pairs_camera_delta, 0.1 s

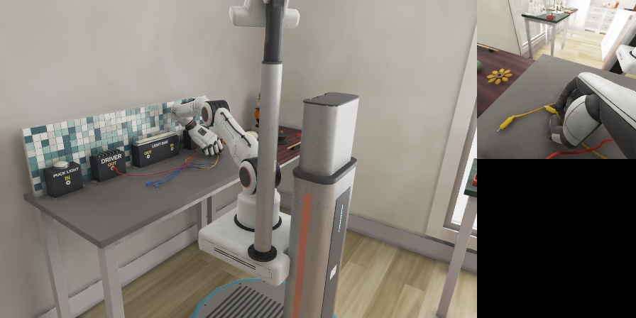R -135 -30 1851, 17 70 70, 82 30 -49, 8, tips 24 45 155, 25 88 156, 9 61 105, -14 57 94, -30 55 84. Base. Camera 615, 2 -94 -35

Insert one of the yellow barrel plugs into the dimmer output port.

position x=+0 y=+2 z=+0 rotation rx=+0.1 ry=-0.1 rz=+0.4 grip=-1 thumb thumb_x=+0 thumb_y=+2 thumb_z=-1 index index_x=+0 index_y=-2 index_z=+0 middle middle_x=+0 middle_y=+0 middle_z=+0 ring ring_x=+0 ring_y=+0 ring_z=-1 little little_x=+0 little_y=+0 little_z=+0 | base forward=+0 left=+0 turn_left=+0.0
